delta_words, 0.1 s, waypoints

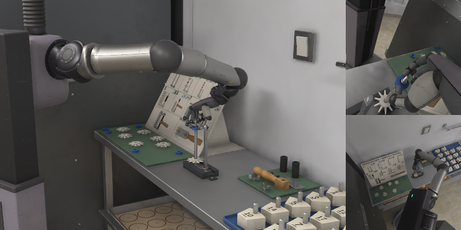R 68 463 1556, -21 93 -31, -84 -1 55, 11, tips 14 23 91, 14 54 92, 5 38 53, -8 36 47. Base. Camera 593, 0 26 97, 100 0 0

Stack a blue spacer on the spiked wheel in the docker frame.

R down 31 tipaway 1 close 11t500503499i500495498m500500500r500499501 B500500500
